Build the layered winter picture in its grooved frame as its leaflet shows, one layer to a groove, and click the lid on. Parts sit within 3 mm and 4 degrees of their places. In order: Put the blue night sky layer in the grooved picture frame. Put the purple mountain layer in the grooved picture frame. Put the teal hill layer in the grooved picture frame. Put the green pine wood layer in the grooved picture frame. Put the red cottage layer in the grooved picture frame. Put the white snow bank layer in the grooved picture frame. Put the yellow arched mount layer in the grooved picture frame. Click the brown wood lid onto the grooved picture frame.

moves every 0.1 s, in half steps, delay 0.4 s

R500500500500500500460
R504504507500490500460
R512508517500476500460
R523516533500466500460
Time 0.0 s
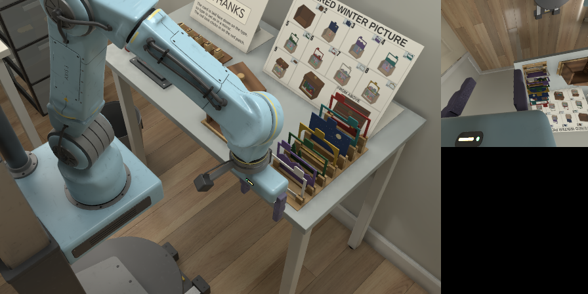C550 R508685380500600500432500574072e442600414

R533522550500464500500
R544526566500464500500
R551526574500464500500
R556526577500464500500
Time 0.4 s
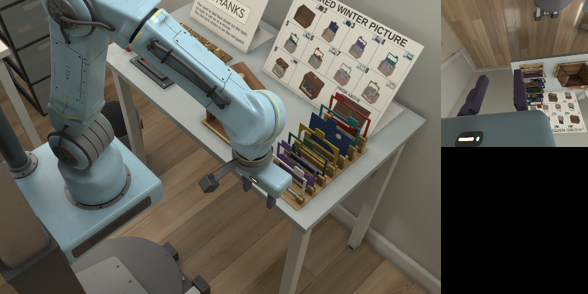C550 R510686383500600500424500565040e443601414

R557526579500464500500
R557524579500464500500
R558524576500464500500
R557526574499464498500
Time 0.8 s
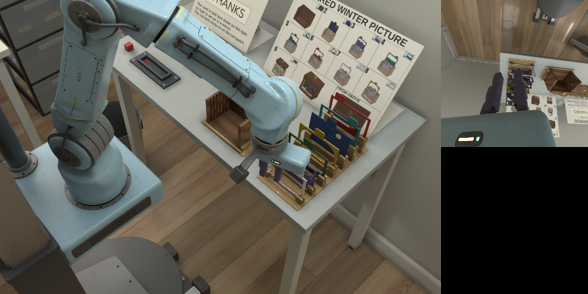C550 R521692399500600500408500539020e452603415

R558530576501464497500
R556532577502464499500
R555532575500464500500
R555532575500464500500
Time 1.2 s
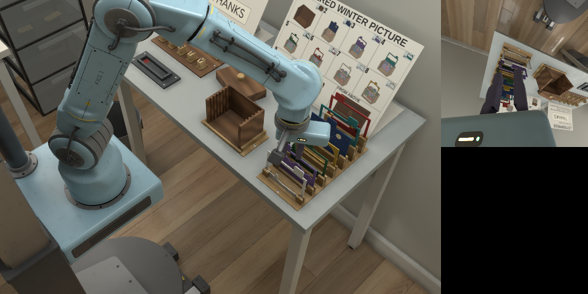C550 R534698416500600500401500512020e463608418

R555534575500464500500
R557538574500464500500
R555536573499464498500
R553536573499464498500
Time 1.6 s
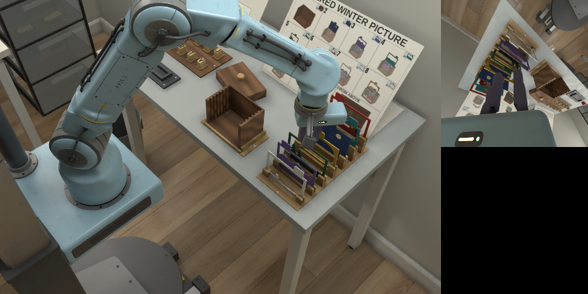C550 R546705433500600500401500485020e475615422

R552538572500464500500
R545536561500464500500
R536530547502464499500
R522528529502470499500
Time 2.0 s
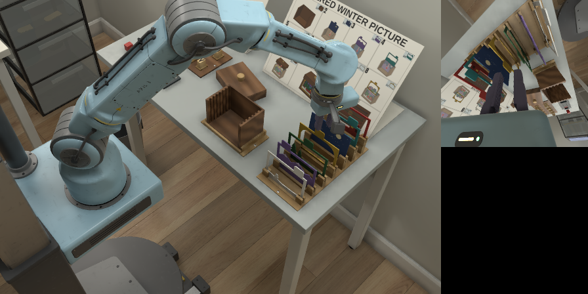C550 R558713449500600500409500459020e488625428

R509536510500478500500
R501534502499488498500
R500524500
R500512500
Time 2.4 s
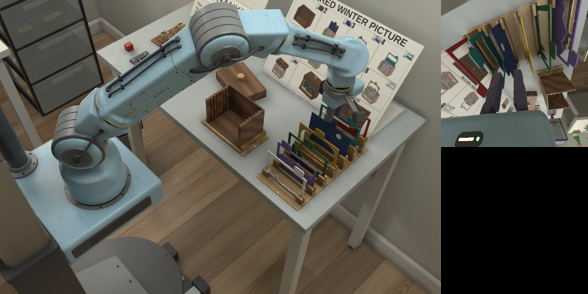C550 R566720459500600500422500437020e497635432

R500506500
hold
hold
hold
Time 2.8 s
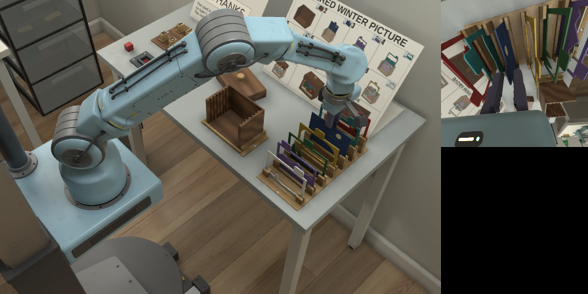C550 R566725460500600500426500433020e498638432

R504500505501498502500
R505500509501498502480
R502500508
hold
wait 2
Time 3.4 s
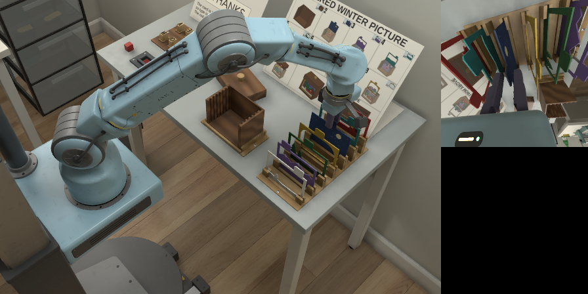C550 R566725460500600500426500432020e499638433

hold
R502486499
R500472500
R492464507
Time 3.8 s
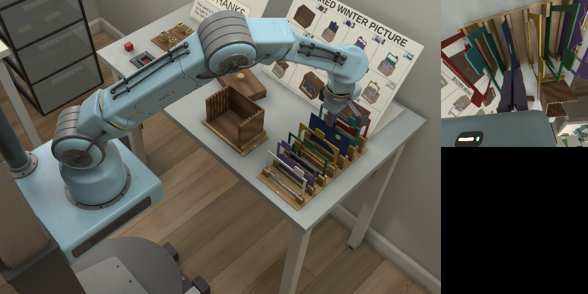C550 R566725461500600500426500432001e499638433

R480462515
R462458527
R446454536
R436452543
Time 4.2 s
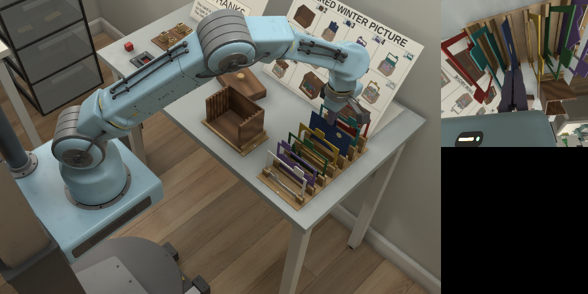C550 R567722461500600500426500432001e498637433

R430448545
R429444546497500499500
R426446545
R422452546497500499500
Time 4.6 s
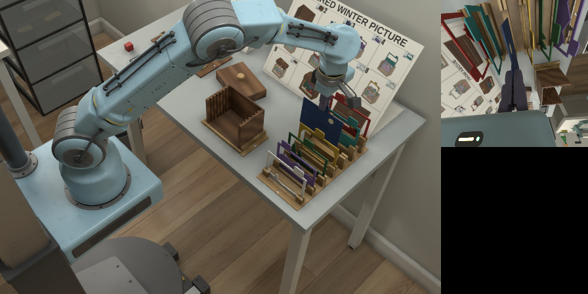C550 R559713466500600500427500432001e491629435

R417460543
R413474544497500499500
R411490543
R415506542497500499500
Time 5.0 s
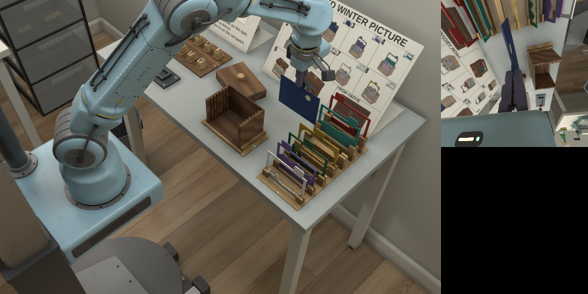C550 R541701477501600499427500432001e475616439

R423516535
R441520527
R460520519
R480518510
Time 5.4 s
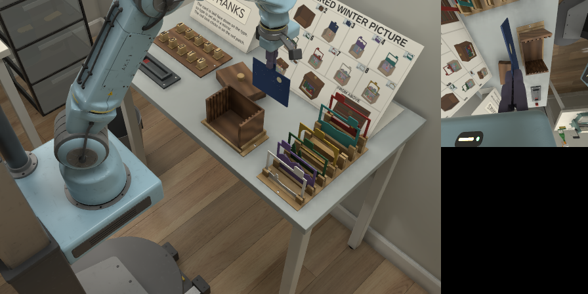C550 R524696486502600497427500432001e466610441

R493516504
R500510500
hold
hold
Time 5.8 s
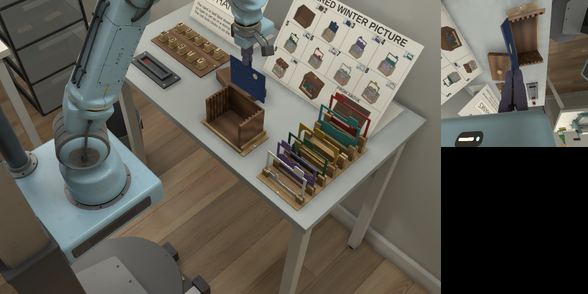C550 R511700492503600496427500432001e460608444

R499510498499500498500
R497522499
R497522503
R497518503
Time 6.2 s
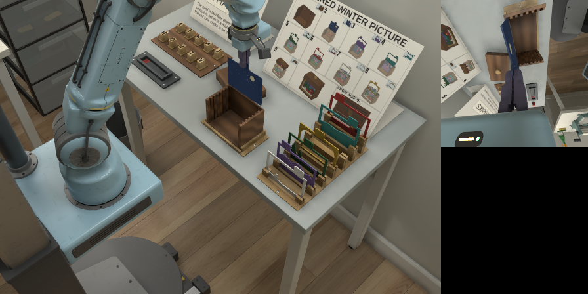C550 R510702492503600496427499432001e461608445

R501520497505500503500
R506528494508500506500
R506550494506500506500
R501570497
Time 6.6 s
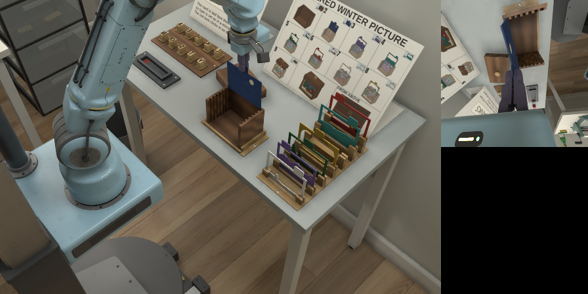C550 R510706492503600496427500432001e462609446

R500578500
R500572500
R500552500
R499532498
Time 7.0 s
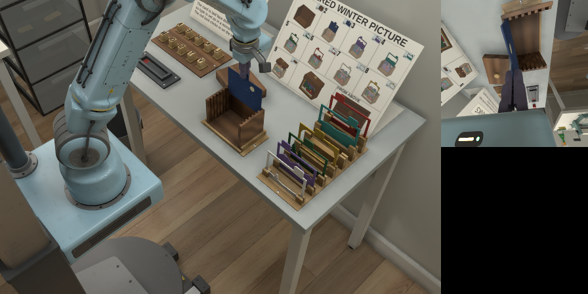C550 R511715491500600500427500432001e469613446

R500514500
R500506500500500500510
R500502500500500500509
hold
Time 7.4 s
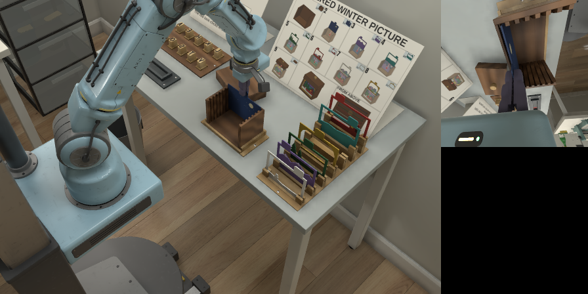C550 R511728491500600500427500432001e475618450

hold
hold
hold
R500484500
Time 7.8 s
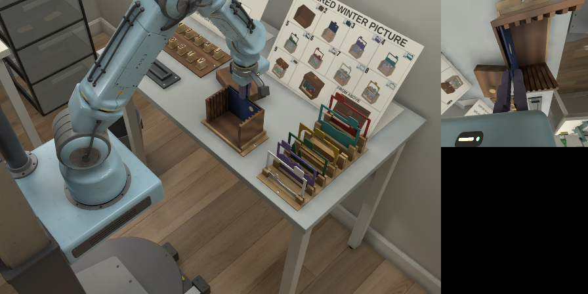C550 R511730491500600500427500432015e475618450

R501468496
R510464480
R525470460
R541472437
R550470419
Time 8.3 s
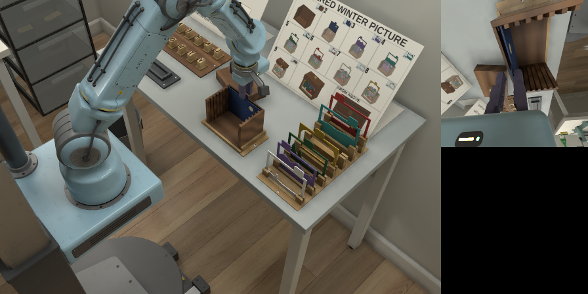C550 R511728491500600500427500432015e473617449

R552472408
R553476403
R551486402
R549500403
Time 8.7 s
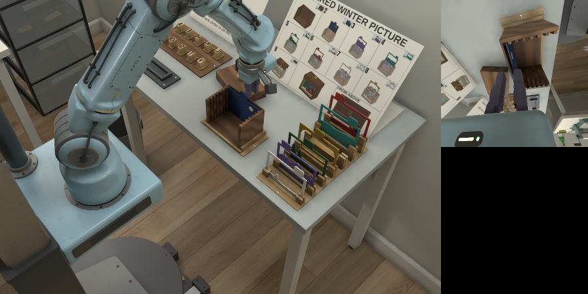C550 R516721483500600500427500432015e472614443

R544522408
R536542423
R525552452
R515552476
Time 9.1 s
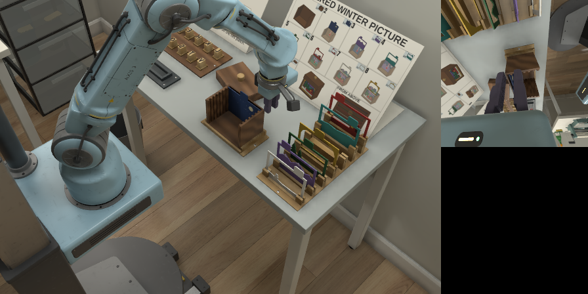C550 R527716463500600500427500432015e473613431

R510538497
R508526506
R506512506
hold
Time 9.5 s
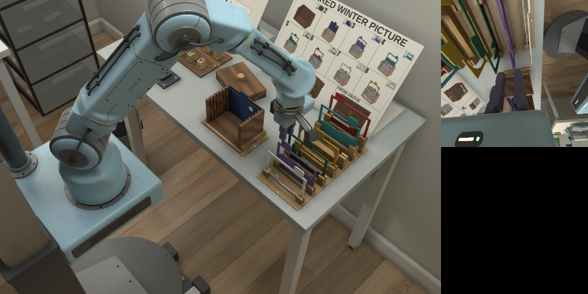C550 R535724447500600500427500432015e480618423

hold
hold
R500500500500500500485
hold
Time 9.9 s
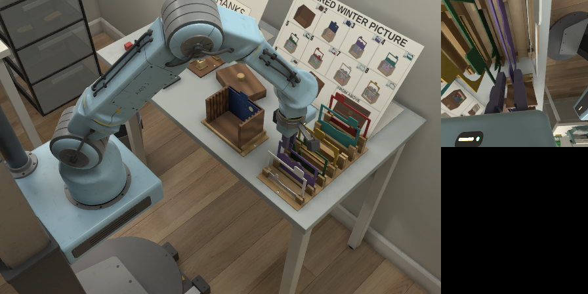C550 R537730447500600500427500432015e484622424

hold
hold
hold
hold
hold
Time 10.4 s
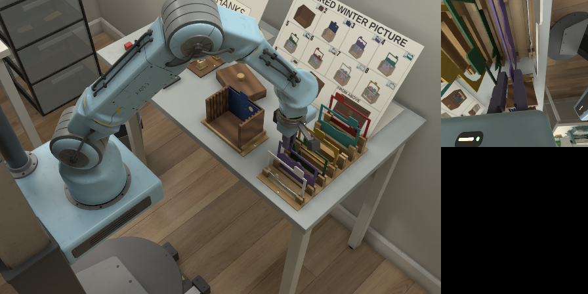C550 R537730447500600500427500432008e484622424

hold
hold
hold
R500484500
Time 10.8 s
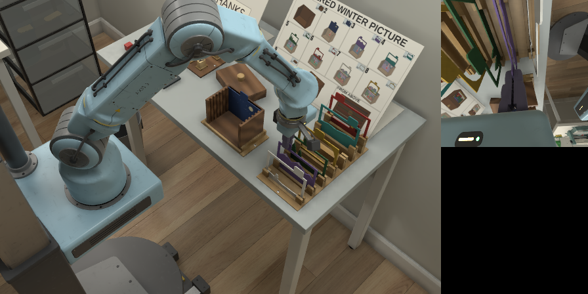C550 R537730447500600500427500432001e484622424

R499466503
R492454513
R483448526
R472438545
R463432560
R452430568
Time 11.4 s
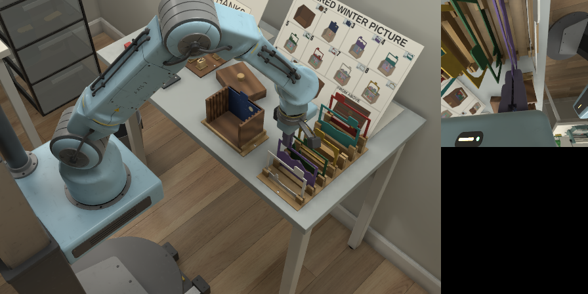C550 R537725447500600500426500432001e480619424

R448432569497500499500
R443440573
R439450580497500499500
R438468583497500499500
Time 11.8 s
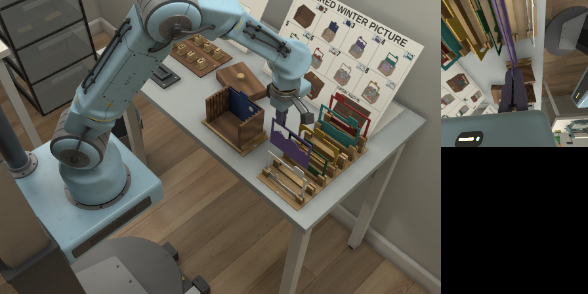C550 R531714456500600500427500432001e473613428

R437482587497500499500
R439498586497500499500
R446508582
R456514566499500498500
